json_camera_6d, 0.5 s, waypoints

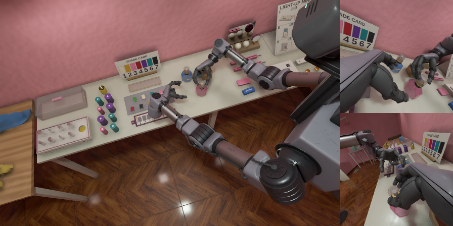R 184 -173 1233, 1 97 24, -99 -2 12, 35, tips 16 20 125, 22 69 125, 5 70 125, -12 43 56, -28 40 51. L 67 -131 1220, 87 -9 48, 32 84 -43, 81, tips 15 1 124, 25 -95 126, 5 -94 125, -11 -40 66, -27 -38 59. Base. Camera 1148, -9 -43 -90
{"right": {"position": [0.184, -0.173, 1.233], "rotation": [-0.119, 0.234, -0.965, -0.993, -0.020, 0.118], "gripper": 0.035, "thumb": [0.016, 0.020, 0.125], "index": [0.022, 0.069, 0.125], "middle": [0.005, 0.070, 0.125], "ring": [-0.012, 0.043, 0.056], "little": [-0.028, 0.040, 0.051]}, "left": {"position": [0.067, -0.131, 1.220], "rotation": [0.361, -0.534, -0.764, 0.325, 0.840, -0.434], "gripper": 0.081, "thumb": [0.015, 0.001, 0.124], "index": [0.025, -0.095, 0.126], "middle": [0.005, -0.094, 0.125], "ring": [-0.011, -0.040, 0.066], "little": [-0.027, -0.038, 0.059]}, "base": [0.000, 0.000, 0.000]}

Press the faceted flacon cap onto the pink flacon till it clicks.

{"right": {"position": [0.183, -0.191, 1.227], "rotation": [-0.119, 0.234, -0.965, -0.993, -0.020, 0.118], "gripper": 0.048, "thumb": [0.015, 0.015, 0.124], "index": [0.023, 0.077, 0.125], "middle": [0.005, 0.078, 0.125], "ring": [-0.012, 0.041, 0.065], "little": [-0.027, 0.038, 0.058]}, "left": {"position": [0.068, -0.131, 1.220], "rotation": [0.361, -0.535, -0.764, 0.325, 0.840, -0.434], "gripper": 0.080, "thumb": [0.015, 0.001, 0.124], "index": [0.025, -0.094, 0.126], "middle": [0.005, -0.095, 0.125], "ring": [-0.011, -0.040, 0.066], "little": [-0.027, -0.038, 0.059]}, "base": [0.000, 0.000, 0.000]}
